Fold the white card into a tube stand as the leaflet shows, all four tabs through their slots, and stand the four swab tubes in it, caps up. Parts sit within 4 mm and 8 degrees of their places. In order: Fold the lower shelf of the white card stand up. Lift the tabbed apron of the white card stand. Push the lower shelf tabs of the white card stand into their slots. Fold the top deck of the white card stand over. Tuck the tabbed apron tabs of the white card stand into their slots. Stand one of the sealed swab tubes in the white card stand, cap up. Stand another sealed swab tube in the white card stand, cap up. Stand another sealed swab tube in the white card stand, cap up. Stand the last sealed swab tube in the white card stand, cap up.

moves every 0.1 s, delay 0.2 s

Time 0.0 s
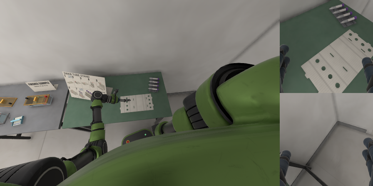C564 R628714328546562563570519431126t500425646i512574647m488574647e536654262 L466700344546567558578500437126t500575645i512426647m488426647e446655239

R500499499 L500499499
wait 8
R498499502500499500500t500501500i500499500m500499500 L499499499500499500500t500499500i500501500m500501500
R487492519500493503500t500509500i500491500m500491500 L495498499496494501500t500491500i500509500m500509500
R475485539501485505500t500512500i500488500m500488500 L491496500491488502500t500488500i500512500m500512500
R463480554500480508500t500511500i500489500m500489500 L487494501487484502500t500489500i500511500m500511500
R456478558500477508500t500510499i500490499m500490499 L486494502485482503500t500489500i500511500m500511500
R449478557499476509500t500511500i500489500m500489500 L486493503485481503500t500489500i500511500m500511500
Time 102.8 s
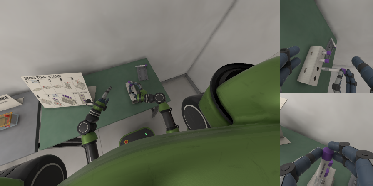C564 R489657345434505575569464563012t500485645i512511645m488517646e562648231 L450653324517545588542416535093t500556646i512445646m488446647e463647188

R502518500
R501525500t500504499
R500531500t500505499i500499500m500494498
R500535500
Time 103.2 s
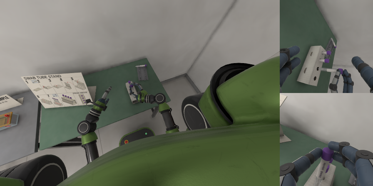C564 R490661345434506575569464563012t500485645i512511645m488517646e561648231 L450653324517545588542416535093t500556646i512445646m488446647e463647188

R500536500
R500531500t500504499
R500524499t500502499i500501500m500495499
R500514499i500502500m500496499
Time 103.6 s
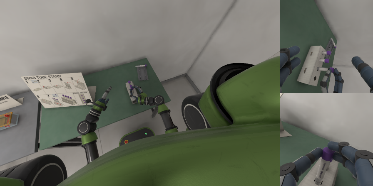C564 R490672345434506575569464563011t500486645i512511645m488517646e561649232 L450653324517545588542416535093t500556646i512445646m488446647e463647188

Rt500501499m500497499
R500502500499500500500i500502501
Rt500503499i500501500m500495498
Rt500505498i500499499m500494498
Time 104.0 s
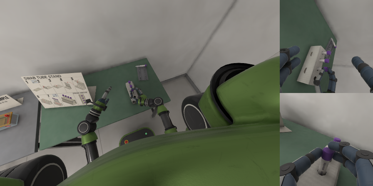C564 R490678345434506575569464563012t500485645i512512645m488517646e561649233 L450653324517545588542416535093t500556646i512445646m488446647e463647188

Rt500506498i500497499m500493498
Rt500503499i500499500m500497499
R500498499t500499500i500501501m500500501
R501496499t500497500i500504501m500501500
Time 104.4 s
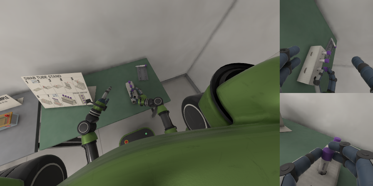C564 R490678345434506575569465563012t500485645i512512645m488517646e561649233 L450653324517545588542416535093t500556646i512445646m488446647e463647188

R502494498t500496501i500505501m500503500
R506488495500501500500t500496500i500506500m500504499
R513479491499502501500t500494500i500508500m500506500
R517474500495507503500m500503500
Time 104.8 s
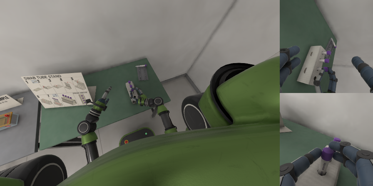C564 R490677345434507575569465563016t500483645i512514646m488518647e561649233 L450653324517545588542416535093t500556646i512445646m488446647e463647188

R518476520488514505500t500496500
R517479540483520507500
R516482553480524508500i500502500
R515483557480525508500
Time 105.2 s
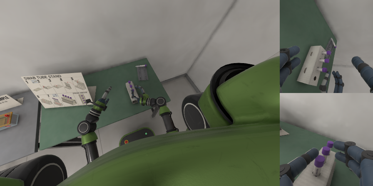C564 R494671344438508578572468561027t500478645i512521646m488523646e560647229 L450652324517545588542416535093t500556646i512445646m488446647e463647188

R515484558479525509500
R515485557479526509500
R514486556479526509500
R514490554479526508500
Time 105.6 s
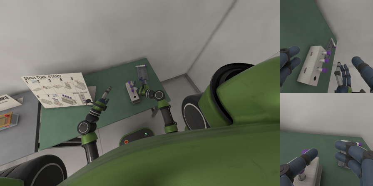C564 R500665363461525589590489543029t500476645i512523646m488523646e559651238 L450653324517545588542416535093t500556646i512445646m488446647e463647188

R513495552479526508500
R513500549479526509500
R512505547479526509500
R512510545479526509500
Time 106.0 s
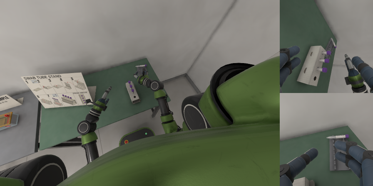C564 R505663382484544588599505516029t500476645i512523646m488523646e555655254 L450653324517545588542416535093t500556646i512445646m488446647e463647188

R511514543479526509500
R510518541479526509500
R510521540479525508500
R510522540479525508500
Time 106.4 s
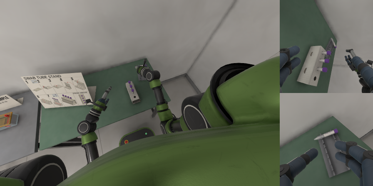C564 R509665395501561579598514488029t500476645i512523646m488523646e550656272 L450653324517545588542416535093t500556646i512445646m488446647e463647188

R511522540479525508500
R511522539479526509500
R511522539479526509500
R511523540479526509500
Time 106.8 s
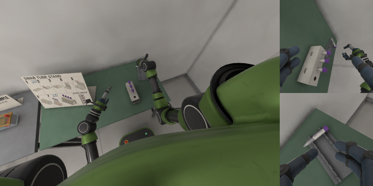C564 R513673409515579560589516457029t500476645i512523646m488523646e544652290 L450653324517545588542416535093t500556646i512445646m488446647e463647188

R511522540479525508500
R511523540479525508500
R511522539480524508500
R510524534483521507500
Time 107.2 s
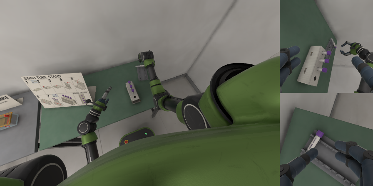C564 R517683423520593530568508427029t500476645i512523646m488523646e540643311 L450653324517545588542416535093t500556646i512445646m488446647e463647188

R508527523488515505500
R505525511493509503500
R502517503
hold
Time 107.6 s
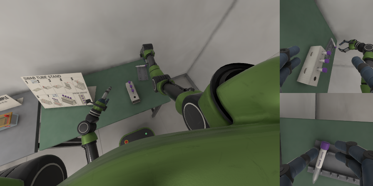C564 R520691435517598505548496412029t500476645i512523646m488523646e537627332 L450653323517545588542416535093t500556646i512445646m488446647e463647187

hold
hold
hold
hold
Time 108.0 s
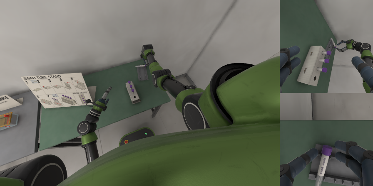C564 R521696436516599501544494411029t500476645i512523646m488523646e537623336 L450652323517545588542416535093t500556646i512445646m488446647e463646187

hold
R500498498
R500498497
hold
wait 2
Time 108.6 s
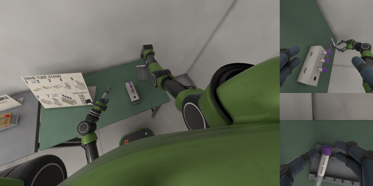C564 R521696436516599502545494411029t500476645i512523646m488523646e537623336 L450653323517545588542416535093t500556646i512445646m488446647e463647187

R500506499
R500513499
R500515498
R500512499
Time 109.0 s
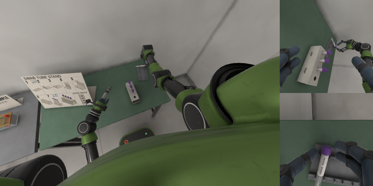C564 R521697435516599501545494411029t500476645i512523646m488523646e537623336 L450653323517545588542416535093t500556646i512445646m488446647e463647187

R500507499
hold
hold
hold
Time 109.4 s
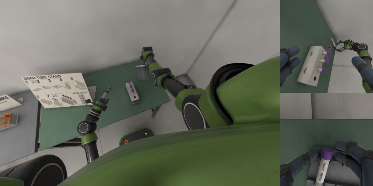C564 R521701435516599501545494411029t500476645i512523646m488523646e537621337 L450653323517545588542416535093t500556646i512445646m488446647e463647187

R500500498t500504500i500497500m500496500
R500501498i500491500
Rt500504500i500496500m500495500
R500497499t500504500i500496500m500495500
R500491499t500504500i500497500m500495500
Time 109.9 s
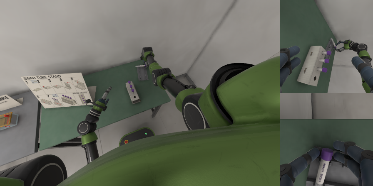C564 R521701435516599501545494411022t500479645i512519646m488520646e537621337 L450653323517545588542416535093t500556646i512445646m488446647e463647187

R499485499501500498500i500498500m500498500
R497476498502500489500t500509497i500492498m500493498
R494468497503499480500t500515493i500488496m500488495
R491462488507495475500
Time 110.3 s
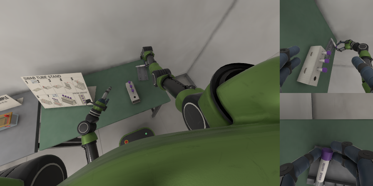C564 R520699435517599502545494411016t500483645i512516646m488516647e537622336 L450653323517545588542416535093t500556646i512445646m488446647e463647187

R490462478511490476500t500511496m500486495
R491466464514483481500t500506498i500499500m500488496
R492469455516478487500t500504499i500502501m500488496
R493472449517474490500t500503499m500489496
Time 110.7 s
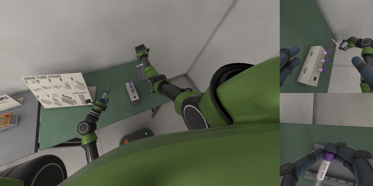C564 R518687432541591512549490413006t500488643i512505642m488518647e532628329 L450653323517545588542416535093t500556646i512445646m488446647e464646187

R493473447517473492500t500502500i500503502m500490497
R493474446517472492500i500503501
R492474447517472492500m500489496
R492474447518471492500m500491497
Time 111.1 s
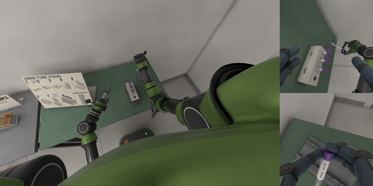C564 R515678417542581541571499430009t500486644i512507644m488518647e536646306 L450652323517545588542416535093t500556646i512445646m488446647e463647188

R492473447518471492500t500503500i500501501m500492498
R493474447518471492500t500503499i500501501m500493498
R493474448518471493500i500501501
R492476448518471493500t500502499i500502500m500494498
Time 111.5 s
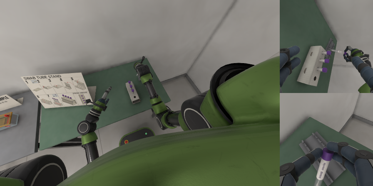C564 R513669400531566568590503456011t500485645i512509645m488516647e545654282 L450653324517545588542416535093t500556646i512445646m488446647e463647188

R491477448518471493500t500501500i500502501m500495499
R490480447518471493500
R489482446518471493500m500495498
R488485446518471493500
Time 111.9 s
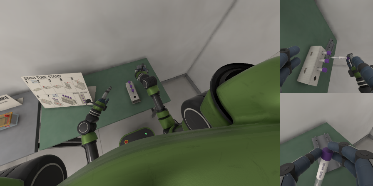C564 R510662386513551585599501484012t500484645i512511645m488516647e554656260 L450653324517545588542416535093t500556646i512445646m488446647e463647188

R486488445518471493500i500501500m500497499
R484491445518471494500t500502499
R483493444518471494500
R482494445519471494500t500501499i500501500m500498499
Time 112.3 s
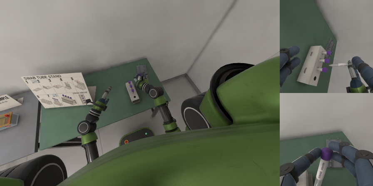C564 R504656367483531593597491520013t500483646i512512646m488516647e562652241 L450653324517545588542416535093t500556646i512445646m488446647e463647188

R482495445519471493500t500502499m500497499
R482495445518470493500t500503499i500499500m500496499
R482496446517471494500t500505498i500498499m500494498
R486504458514477496500t500506498i500497499
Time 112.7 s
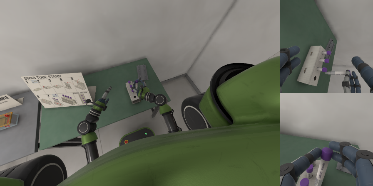C564 R498654348455515588585476547014t500483645i512513646m488516647e565646227 L450652324517545588542416535093t500556646i512445646m488446647e463647188

R490513472509485497500
R495514486505492499500m500493498
Rt500504499
Rm500494498
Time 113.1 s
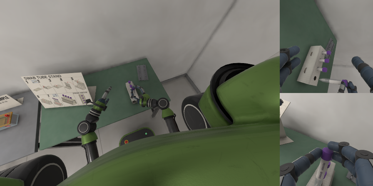C564 R493655335436506576570464562011t500485645i512510645m488516647e564643221 L450652324517545588542416535093t500556646i512445646m488446647e463647189

R500501500
Rt500503499i500501500
Rm500495498
hold
Rt500502499
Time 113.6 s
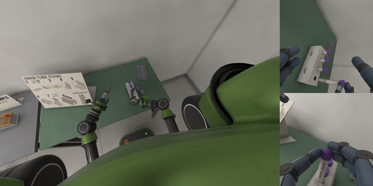C564 R493657334434505575569463563011t500485645i512510645m488516647e564643220 L450652324517545588542416535093t500556646i512445646m488446647e463647188

R500501501t500503499m500494498
hold
Rt500505499i500499500m500493498
hold
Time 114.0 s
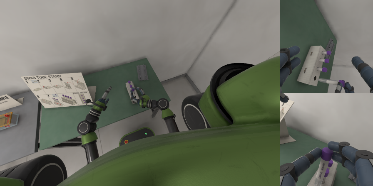C564 R493657334434505575569464563012t500484645i512511645m488516647e564643220 L450652324517545588542416535093t500556646i512445646m488446647e463647188

hold
Rt500504499m500494498
Rt500503499i500501500
R501502500501500501500t500501500i500502501m500495499
R504505499502500504500m500496499
R506510498503500505500t500501500
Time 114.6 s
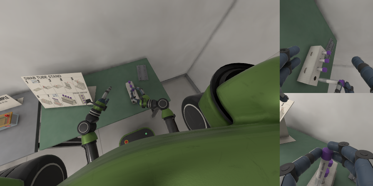C564 R493657334434505575569464563011t500485645i512511645m488516647e564643221 L450652324517545588542416535093t500556646i512445646m488446647e463647188

R505514498503500504500i500501500m500497499
R503520499502500503500t500501499i500502500
R501527500
R500533500m500498499
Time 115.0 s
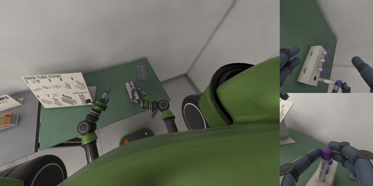C564 R494661334434500575570465562013t500484646i512512646m488516647e562643220 L450652324517545588542416535093t500556646i512445646m488446647e463647188

R500537500t500502499i500499500m500497499
R500536500t500505498i500497499m500495498
R500531500t500506498i500496499m500493498
R500522500
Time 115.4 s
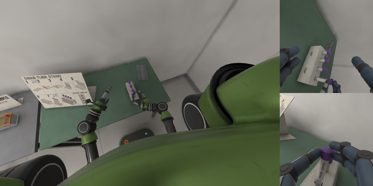C564 R494670334434499575571465561014t500483645i512513646m488516647e562644221 L450652324517545588542416535093t500556646i512445646m488446647e463647188

R500512499
hold
Rt500504499m500494498
Rt500503499i500501500
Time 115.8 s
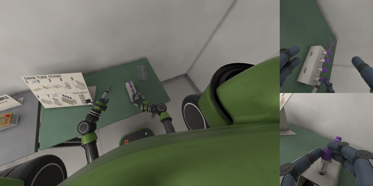C564 R494678334434499575571465561011t500485645i512510645m488516647e561645223 L450652324517545588542416535093t500556646i512445646m488446647e463647188

Rm500495498
Rt500502500m500496499
R500499500t500501500m500498500
R501498500t500499500m500501500
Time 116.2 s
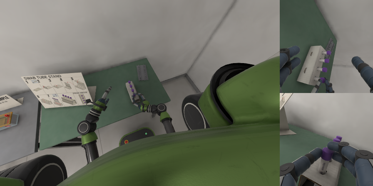C564 R494679334434499575571465561011t500485645i512510645m488516647e561645223 L450652324517545588542416535093t500556646i512445646m488446647e463647188

R501495499t500498500i500501500m500502500
R503492497t500497500i500503500m500503500
R505487493500500499500t500496500i500505500m500504500
R506488493t500494500i500509501m500505500
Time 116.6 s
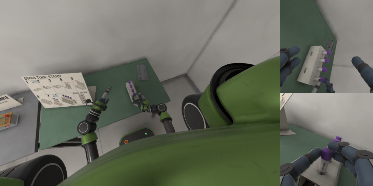C564 R494678334434499575571465561014t500483645i512511645m488518647e561645223 L450653324517545588542416535093t500556646i512445646m488446647e463647188

Ri500509501
R502496498i500507501
hold
hold
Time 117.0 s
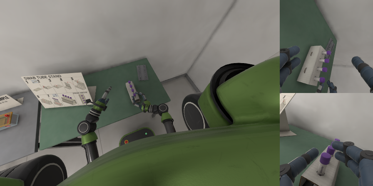C564 R496674332434500575571465561027t500477645i512520646m488523647e560643220 L450652324517545588542416535093t500556646i512445646m488446647e463647189

hold
Ri500501500
R500494500498500499500
R500483500494500495500
R500473500490500492500
R500467500487500489500
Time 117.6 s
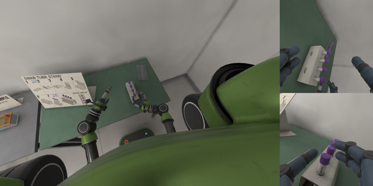C564 R496674332434500575571465562029t500477645i512522646m488523647e560643220 L450652324517545588542416535093t500556646i512445646m488446647e463647188

R500467500486500488500
R500468500486500487500
R500470501486500487500
R500470501485500487500
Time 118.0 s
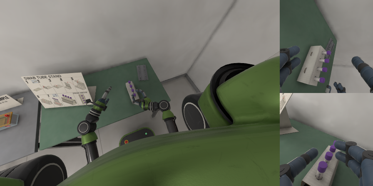C564 R496665332435517574566466566029t500476645i512523646m488523647e562642218 L450652324517545588542416535093t500556646i512445646m488446647e463647188

R501475501487500489500
R501484500
R501493500
hold
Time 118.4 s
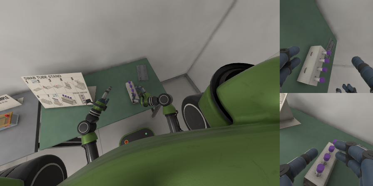C564 R496657332438535570562467571029t500476645i512523646m488523647e563645224 L450652324517545588542416535093t500556646i512445646m488446647e463647188

hold
hold
hold
hold
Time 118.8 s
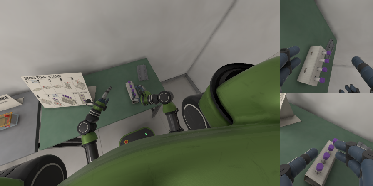C564 R496654332440542568561468573029t500476645i512523646m488523647e563646226 L450652324517545588542416535093t500556646i512445646m488446647e463647188

hold
hold
hold
hold
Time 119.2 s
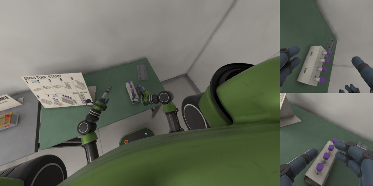C564 R496654332440541568561468573029t500476645i512523646m488523647e563646226 L450653324517545588542416535093t500556646i512445646m488446647e463647188

hold
hold
hold
hold
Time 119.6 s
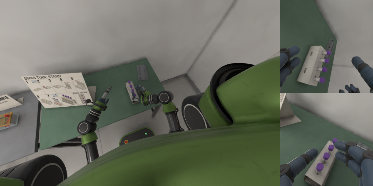C564 R496654332440541568561468573029t500476645i512523646m488523647e563646226 L450652324517545588542416535093t500556646i512445646m488446647e463647188

done
